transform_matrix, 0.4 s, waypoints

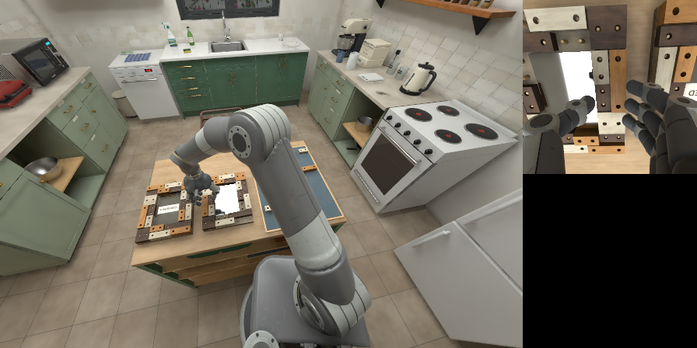R 448 449 86, 1 -2 -100, -15 99 -2, 44, tips 0 -34 176, 30 32 178, 0 33 178, -30 32 178. Base. Camera 16 161 815, 63 3 -78, 4 -100 0
matrix: -0.989 -0.151 0.006 0.448 -0.151 0.988 -0.016 0.449 -0.004 -0.017 -1.000 0.086; gripper: 0.044; thumb: 0.000 -0.034 0.176; index: 0.030 0.032 0.178; middle: 0.000 0.033 0.178; ring: -0.030 0.032 0.178
base: 0.000 0.000 0.000

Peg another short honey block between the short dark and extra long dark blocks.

matrix: -0.956 0.292 0.009 0.541 0.292 0.956 0.019 0.319 -0.003 0.021 -1.000 0.095; gripper: 0.050; thumb: 0.000 -0.037 0.176; index: 0.030 0.035 0.178; middle: 0.000 0.036 0.178; ring: -0.030 0.035 0.178
